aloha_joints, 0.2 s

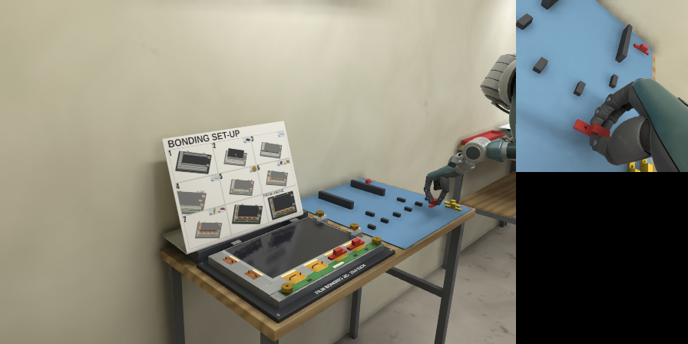R joints -62 -2 59 121 44 -45 9, 25 -501 51, 0 1 -100, 56 -83 -1, 7, tips 14 37 124, 23 58 125, 6 59 125, -10 41 57, -21 41 52. Torso joints 784. Base. Camera 693 796 565, -5 -95 -30, -100 5 1
[-1.079, -0.032, 1.038, 2.111, 0.773, -0.781, 0.152, 0.07, 0.014, 0.037, 0.124, 0.023, 0.058, 0.125, 0.006, 0.059, 0.125, -0.010, 0.041, 0.057, -0.021, 0.041, 0.052, 0.784, 0.000, 0.000, 0.000]

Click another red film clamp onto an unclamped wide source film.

[-1.097, -0.036, 1.039, 2.261, 0.705, -0.879, 0.273, 0.00, 0.017, 0.056, 0.117, 0.021, 0.047, 0.121, 0.005, 0.051, 0.121, -0.011, 0.042, 0.057, -0.021, 0.041, 0.052, 0.783, 0.000, 0.000, 0.000]
